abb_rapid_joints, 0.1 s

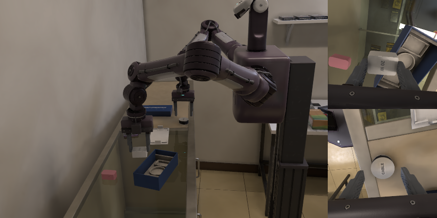R joints 130 46 -130 130 -66 14 78, 374 -189 54, 0 0 -100, 100 0 0, 68. L joints 132 46 -135 103 -72 24 59, 487 277 97, 0 0 -100, -99 -15 0, 53. Torso joints 796. Base. Camera 210 1217 605, 17 -92 -35, -98 -17 -5
T_ROB_R: MoveAbsJ [129.9,46.1,-129.6,130.1,-66.2,14.4,77.9], vmax, fine, tool0;
T_ROB_R: g_MoveTo 67.7;
T_ROB_L: MoveAbsJ [132.2,45.6,-134.8,103.3,-71.5,24.3,59.0], vmax, fine, tool0;
T_ROB_L: g_MoveTo 53.2;
Set_torso [795.6];
Set_base [0.0,0.0,0.0];

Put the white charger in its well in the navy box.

T_ROB_R: MoveAbsJ [129.9,46.0,-129.6,130.1,-66.2,14.3,77.9], vmax, fine, tool0;
T_ROB_L: MoveAbsJ [138.6,54.8,-140.0,108.5,-74.6,21.8,40.6], vmax, fine, tool0;
T_ROB_L: g_MoveTo 48.4;
Set_base [0.1,0.1,0.0];
